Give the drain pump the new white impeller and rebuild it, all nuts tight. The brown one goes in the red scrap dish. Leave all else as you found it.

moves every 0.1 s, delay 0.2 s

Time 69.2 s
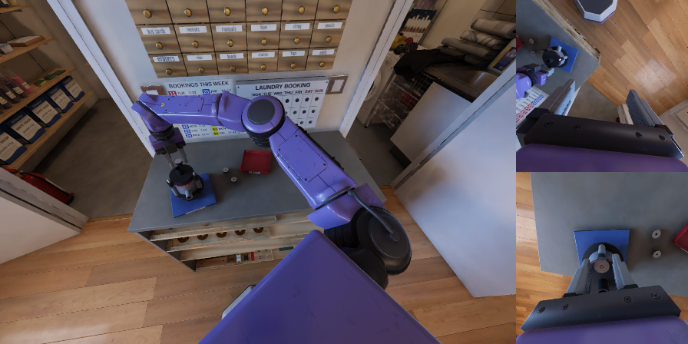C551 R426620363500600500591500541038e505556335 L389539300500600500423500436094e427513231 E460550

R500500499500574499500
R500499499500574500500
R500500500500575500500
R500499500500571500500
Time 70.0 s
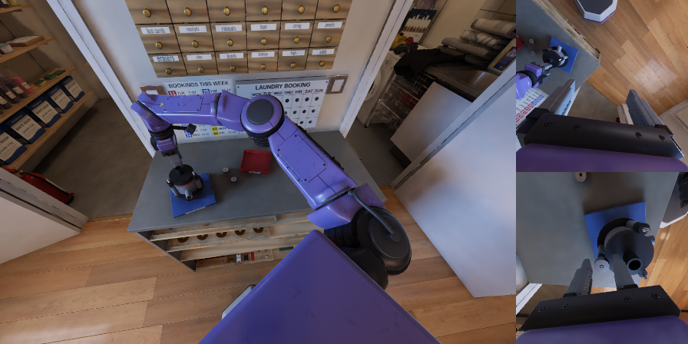C551 R426619363500600500534500406038e504555334 L389539300500600500423500436094e426513231 E460550

hold
R501500500500475500462
R501500500500450500500
R501500500500430500500
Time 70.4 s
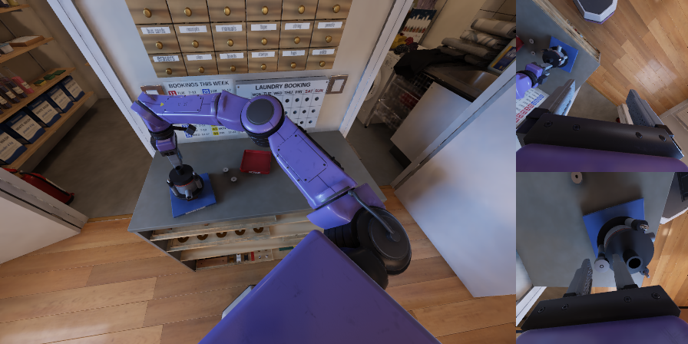C551 R426619363500600500532500405038e504555335 L389539300500600500423500436094e427513231 E460550

R501500500500426500500
R501500500500425500500
R501500500500425500500
R500500500500425500500
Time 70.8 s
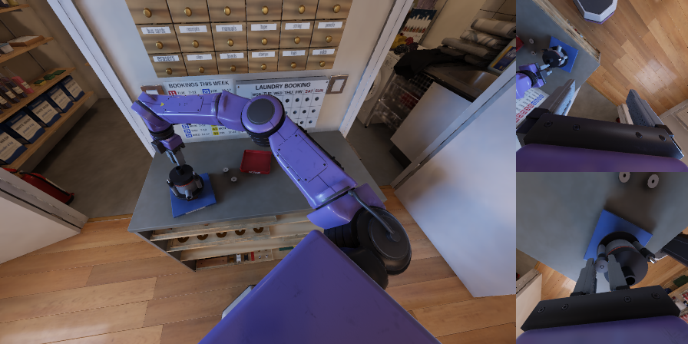C551 R426619363500600500590500456024e505555335 L389539300500600500423500436094e427513231 E460550

R500500500500426500500
R500500500500426500500
R501500500500426500500
R501500500500425500500
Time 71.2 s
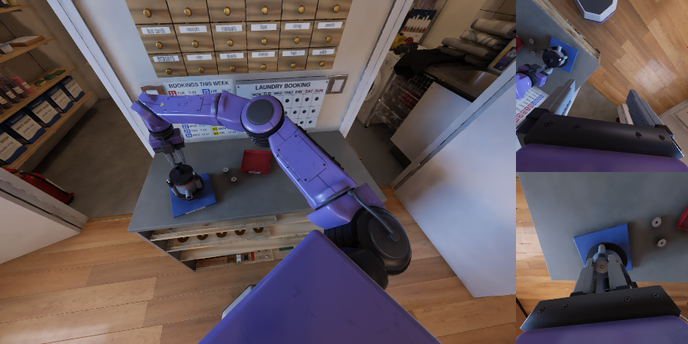C551 R426619363500600500590500543024e504556335 L389539300500600500423500436094e426513231 E460550

R501500500500425500500
R501500500500425500500
R501500500500426500500
R501500500500426500500
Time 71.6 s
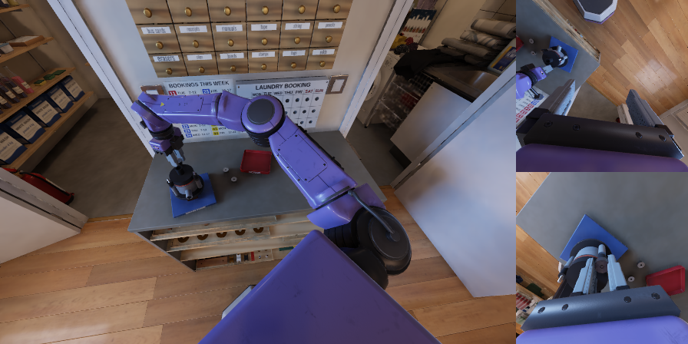C551 R426619363500600500523500597024e505556335 L389539300500600500423500436094e427513231 E460550

R501500500500425500500
R500500500500425500500
R500499500500425500500
R500499500500426500500
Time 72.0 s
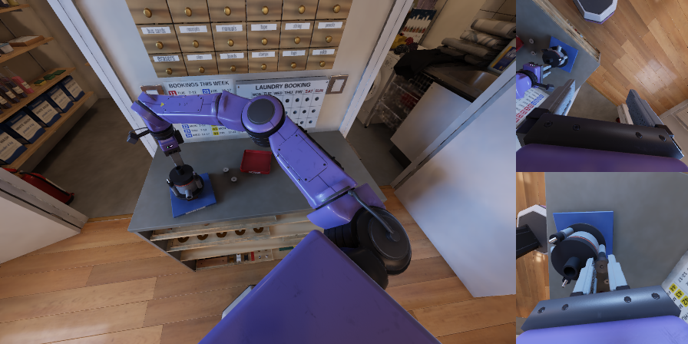C551 R426619363500600500438500579024e505556335 L389539300500600500423500436094e427513231 E460550

R501499500500426500500
R501499500500426500500
R501499500500429500500
R501499500500450500500
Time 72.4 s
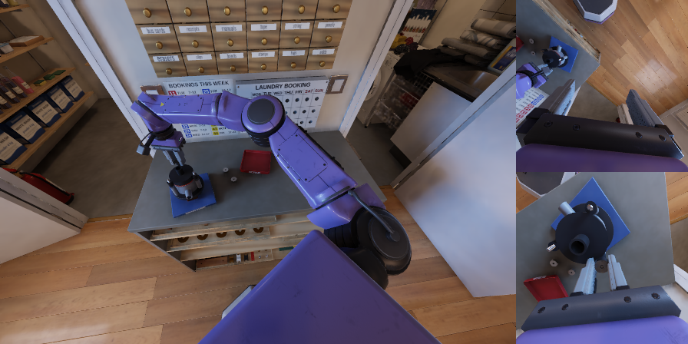C551 R426619363500600500400500501024e505556335 L389539300500600500423500436094e427513231 E460550

R501500500500478500514
R500500500500518500500
R500500499500548500500
R500500499500567500500
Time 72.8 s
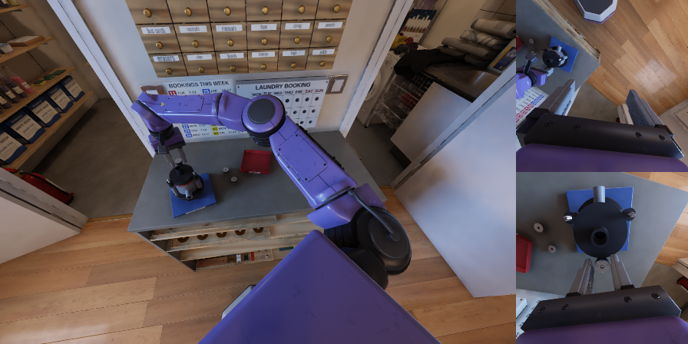C551 R426619363500600500413500450038e505556335 L389539300500600500423500436094e427513231 E460550

R500500499500573500500e499497499
R500500500500574500500
R500499500500575500500
R500499500500575500500
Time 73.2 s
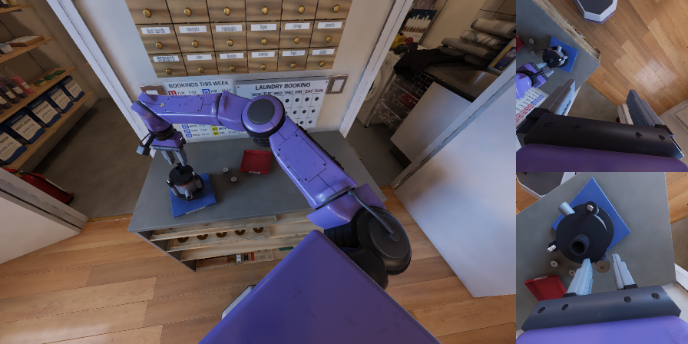C551 R426619363500600500403500524038e505556335 L389539300500600500423500436094e427513231 E460550

R500499500500575500500
R500500500500574500500
R500500500500574500500
R501500500500574500500
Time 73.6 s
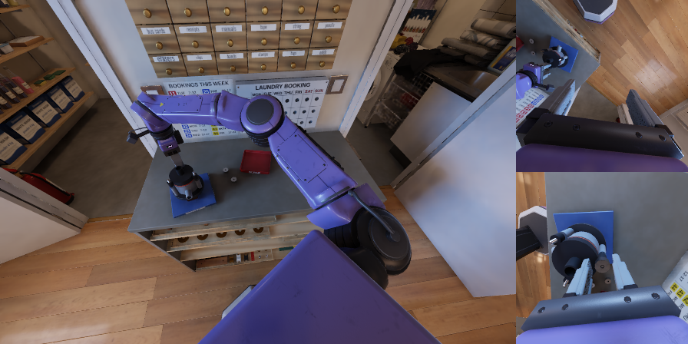C551 R426619363500600500459500591038e504555334 L389539300500600500423500436094e427513231 E460550

R501500500500575500500
R501500500501575500500
R500500500501575500500
R500500500500574500500
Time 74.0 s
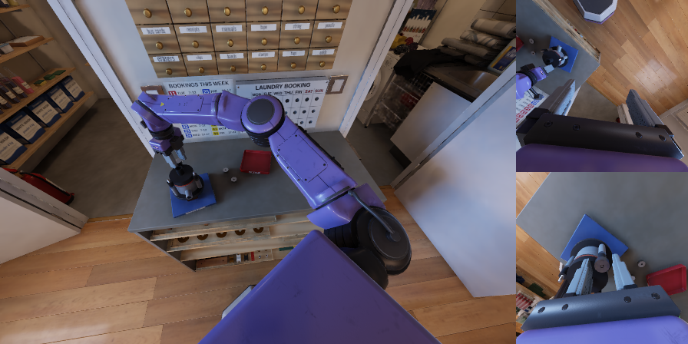C551 R426619363500600500546500589038e504556335 L389539300500600500423500436094e427513231 E460550

R500500500500574500500
R500500500500574500500
R500500500500575500500
R500500499500575500500e499497498
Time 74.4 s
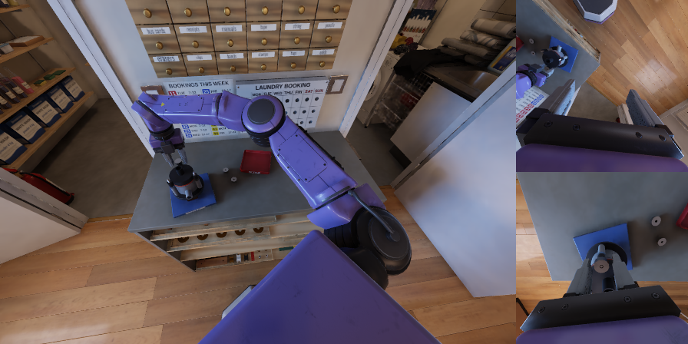C551 R426619363500600500598500520038e505556335 L389539300500600500423500436094e427513231 E460550

R500500499500575500500
R500499499500574500500
R500499500500570500500
R500500500500549500500
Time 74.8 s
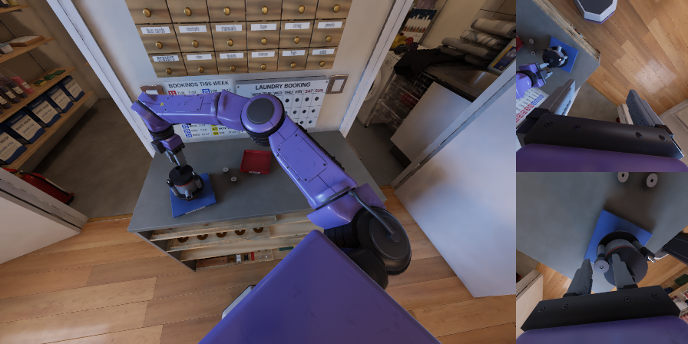C551 R426619363500600500577500436038e504555334 L389539300500600500423500436094e426513231 E460550

R500500500500521500462
R500500500500482500500
R500499500500452500500
R500499499500433500500
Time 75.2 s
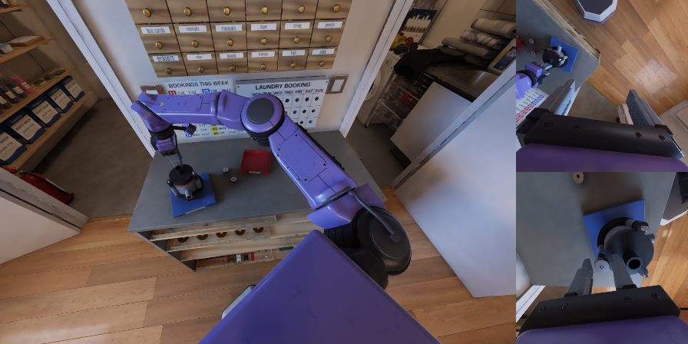C551 R426619363500600500534500406023e504555334 L389539300500600500423500436094e426513231 E460550

R500499500500427500500
R501499500500426500500
R501499499500425500500
R501499499500425499500
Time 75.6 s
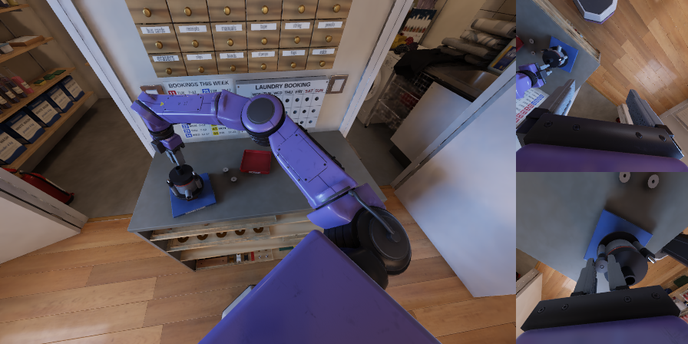C551 R426619363500600500590500456023e504555334 L389539300500600500423500436094e427513231 E460550

R501499499500425499500
R501499499500426500500
R501499499500426500500
R501499499500426500500
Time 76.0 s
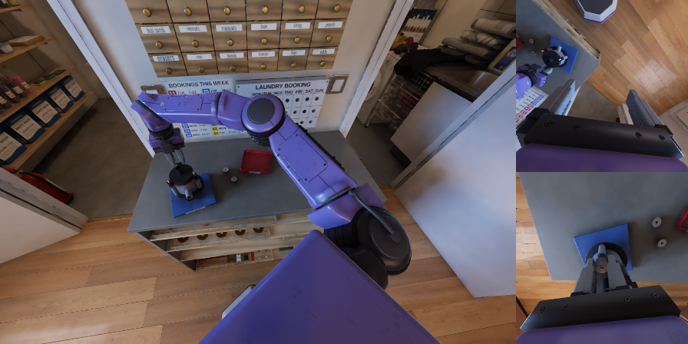C551 R426619363500600500590500543023e505555334 L389539300500600500423500436094e427513231 E460550

R501499500500425500500
R501499500500425500500
R501499500500425500500
R501499500500426500500
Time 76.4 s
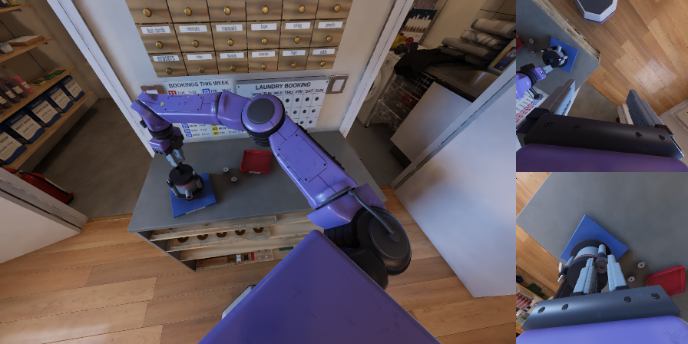C551 R426619363500600500523500597023e505555335 L389539300500600500423500436094e427513231 E460550

R501499500500426500500
R501499500500426500500
R501499500500425500500
R501499500500425500500
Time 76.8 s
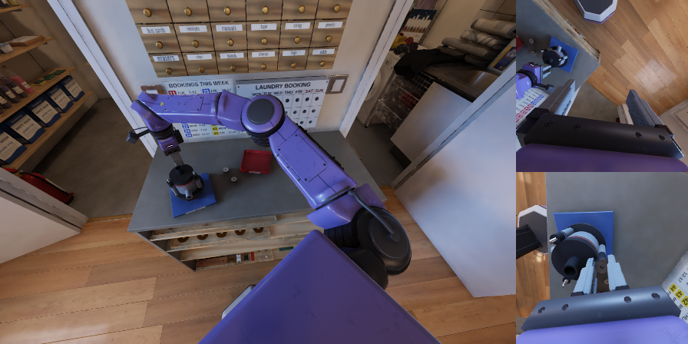C551 R426619363500600500439500579023e505555335 L389539300500600500423500436094e427513231 E460550

R501499500500425500500
R501499500500426500500
R501499500500430500500
R500499500500450500500
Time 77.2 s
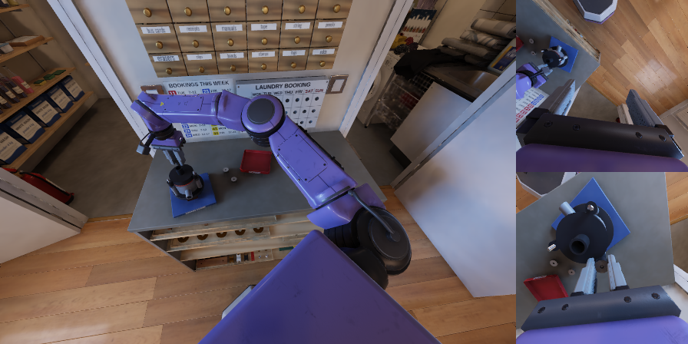C551 R426619363500600500400500501023e505555335 L389539300500600500423500436094e427513231 E460550

hold
hold
R500499500500499500500
hold
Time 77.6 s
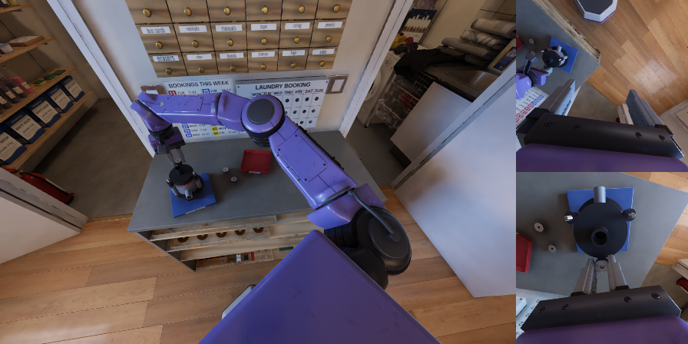C551 R426619363500600500414500448023e504555335 L389539300500600500423500436094e426513231 E460550

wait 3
R501499500500525500515
R501499500500550500500
R500499500500570500500
R500500499500574500500
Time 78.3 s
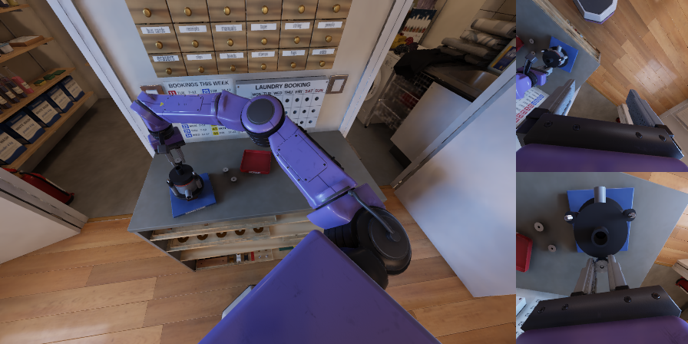C551 R426619363500600500412500452028e504555335 L389539300500600500423500436094e426513231 E460550

R500500499500574500500e500497499
R500500499500574500500
R500500500500574500500
R500500500500575500500
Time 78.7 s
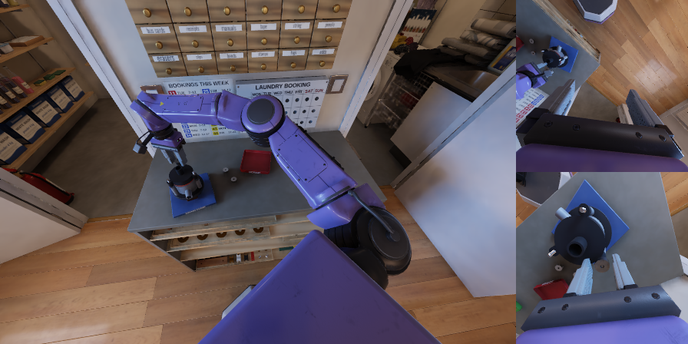C551 R426619363500600500406500535038e504555335 L389539300500600500423500436094e426513231 E460550

R500500500500575500500
R500500500500575500500
R500500500500574500500
R501500500501574500500
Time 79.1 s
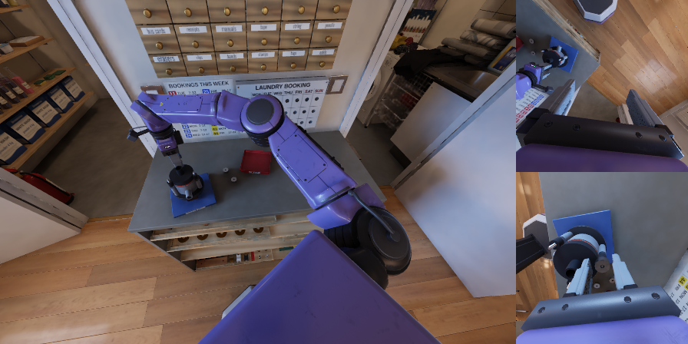C551 R426619363500600500469500595038e504555334 L389539300500600500423500436094e427513231 E460550

R501500500501574500500
R500500500500575500500
R500500500500575500500
R500500500500575500500
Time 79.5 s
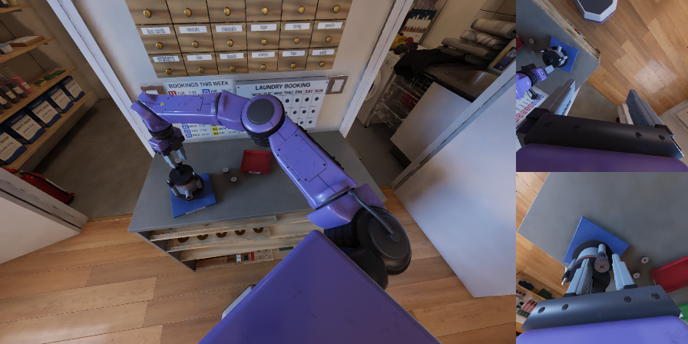C551 R426619363500600500555500583038e504555335 L389539300500600500423500436094e427513231 E460550

R500500500500574500500
R500499500500574500500
R500500499500574500500
R500500499500574500500e498496498
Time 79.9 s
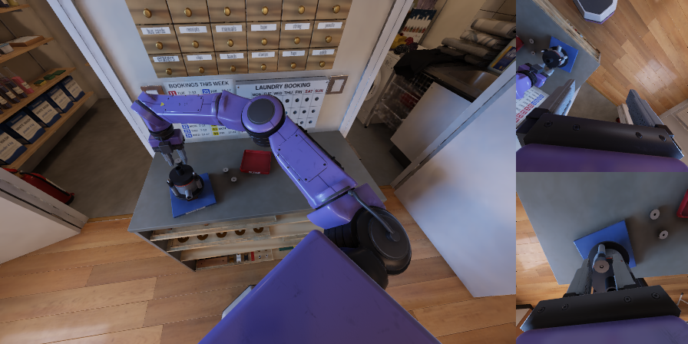C551 R426619363500600500600500509038e505556335 L389539300500600500423500436094e427513231 E460550

R500500499500574500500
R500499500500571500500
R500499500500550500500
R500500500500522500462
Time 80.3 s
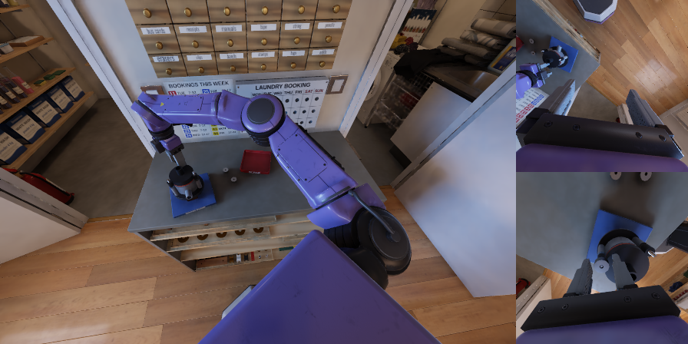C551 R426619363500600500569500428038e504555334 L389539300500600500423500436094e427513231 E460550

R500500500500482500500
R501500500500452500500
R501500500500432500500
R501500500500426500500
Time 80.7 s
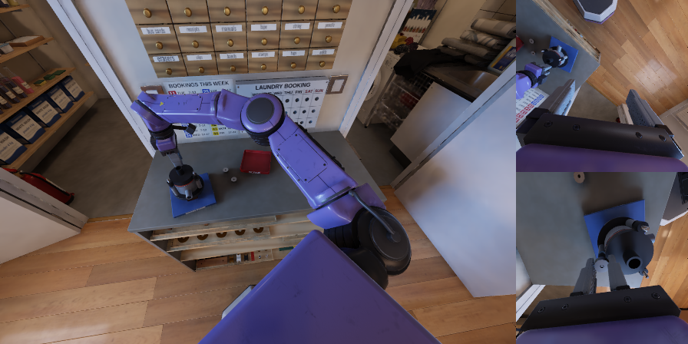C551 R426619363500600500538500407024e504555334 L389539300500600500423500436094e427513231 E460550

R501500500500425499500
R501500500500426499500
R501500500500426500500
R500500500500426500500
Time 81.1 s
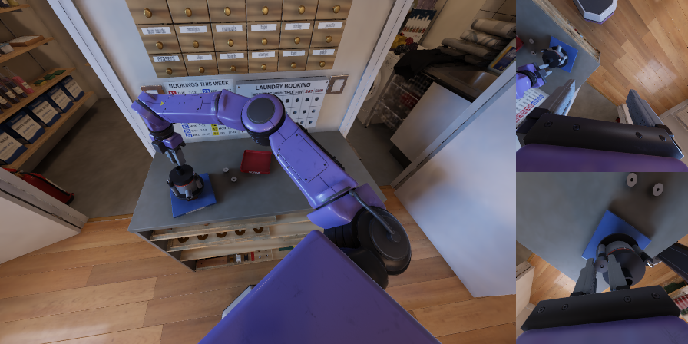C551 R426619363500600500594500467024e505555335 L389539300500600500423500436094e427513231 E460550

R500500500500425500500
R500500500500425500500
R500500500500425500500
R501500500500426500500
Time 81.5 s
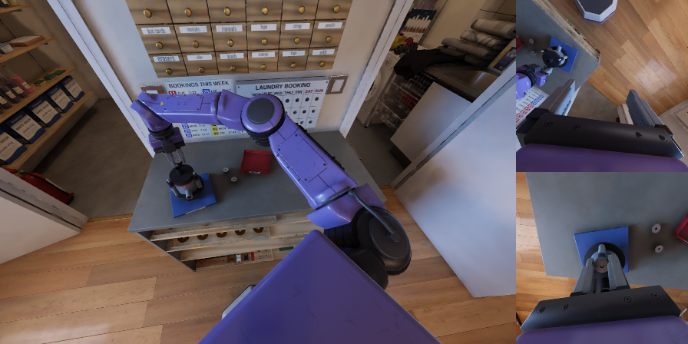C551 R426619363500600500585500552024e504555335 L389539300500600500423500436094e427513231 E460550

R501500500500426500500
R501500500500426500500
R501500500500425500500
R501500500500425500500
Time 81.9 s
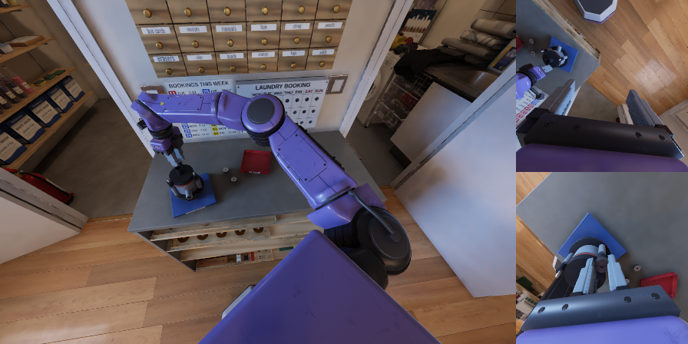C551 R426619363500600500512500599024e505555335 L389539300500600500423500436094e427513231 E460550

R500499500500425500500
R500498500500426500500
R500498500500426500500
R500497500500426500500
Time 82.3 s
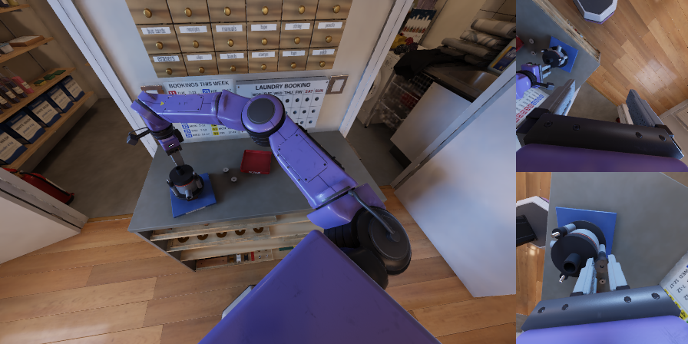C551 R426619363500600500430500571024e505555335 L389539300500600500423500436094e427513231 E460550

R500497499500425500500
R500497499500429500500
R501498499500450500500
R501499500
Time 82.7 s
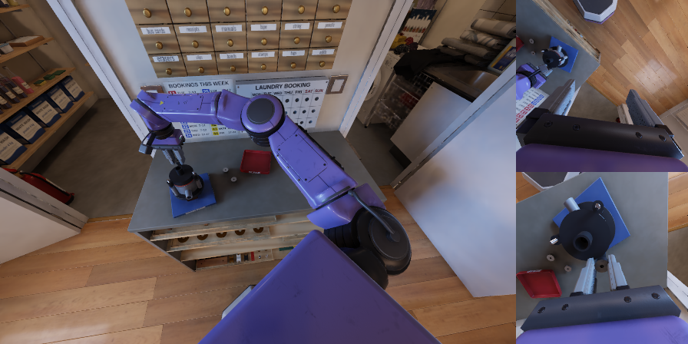C551 R426618363500600500401500490024e504555334 L389539300500600500423500436094e427513231 E460550

R500500500500493500500
R500500500
hold
R500499500500501500500
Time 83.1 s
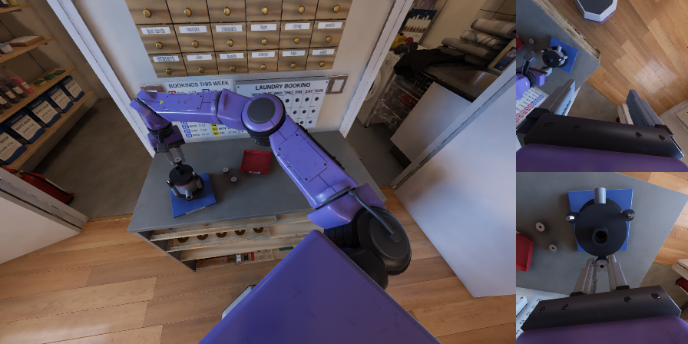C551 R426618363500600500414500448024e505555335 L389539300500600500423500436094e427513231 E460550

R500494500500507500500
R500489500500514500500
R500481500500519500500
R503477499500522500500
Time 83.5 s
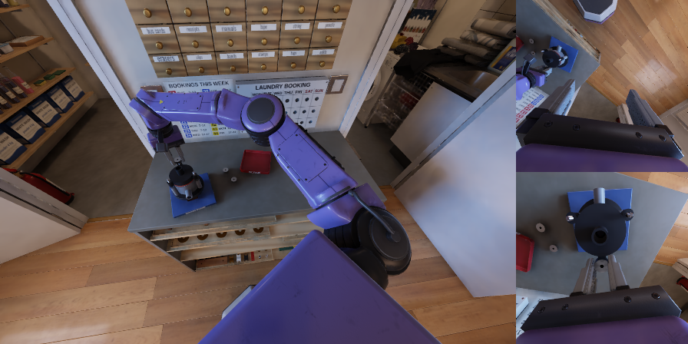C551 R426617363500600500412500452024e504555334 L389539300500600500423500436094e427513231 E460550

R517474497500530500500
R535477494500541500500
R554487491500549500500e561474520
R565499489500551500500
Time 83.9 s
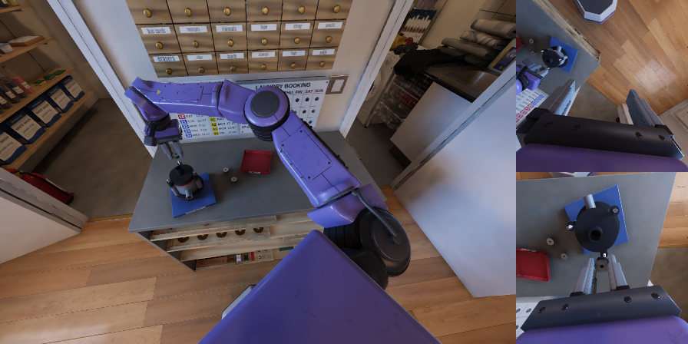C551 R429609363500600500402500480024e506551334 L389539300500600500423500436094e427513231 E460550

R569513488499552500500
R566525488499552499500
R560536488499552499500
R554545490499552499500
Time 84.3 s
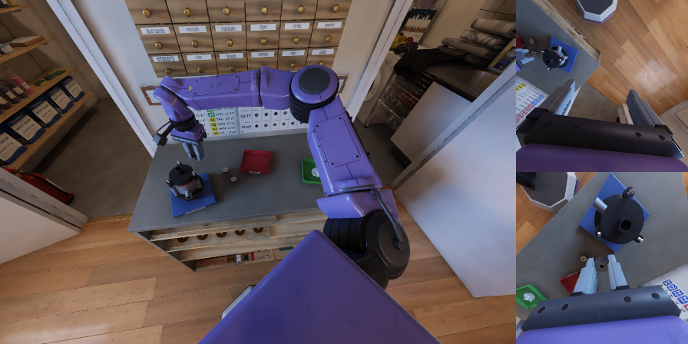C551 R450609359499600501408499540024e528544341 L389539300500600500423500436094e426513231 E460550

R546553491499552500500
R539560493499552500500
R529564494500552500500
R520565496500552500500
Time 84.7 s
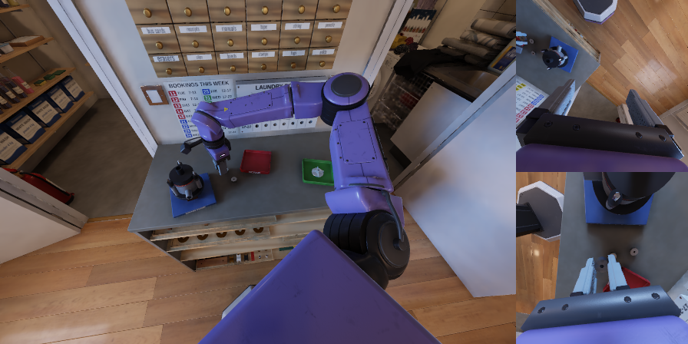C551 R468625356500600500450500586024e548549345 L389539300500600500423500436094e426513231 E460550

R511558497500552500500
R506550498500549500500
R502537499500535500500
R501526500
